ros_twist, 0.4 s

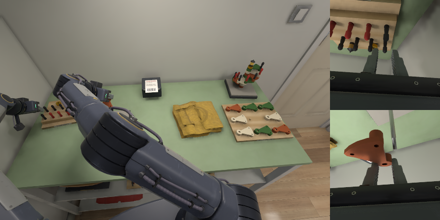R 609 91 229, 56 -34 -76, 52 85 0, 25. L 728 463 111, 59 -2 -81, 4 100 0, 26. Base. Head -15 49. Camera 49 -18 728, 63 -18 -76, -27 -96 0

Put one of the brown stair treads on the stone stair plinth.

right_twist: {linear: {x: 0.033, y: 0.043, z: -0.014}, angular: {x: 0.00, y: 0.00, z: -0.02}}
right_gripper: {position: 0.017}
left_twist: {linear: {x: 0.000, y: 0.000, z: 0.000}, angular: {x: 0.00, y: 0.00, z: 0.00}}
left_gripper: {position: 0.026}
cmd_vel: {linear: {x: 0.000, y: 0.000}, angular: {z: 0.000}}
head: {pan: 0.00, tilt: 0.00}
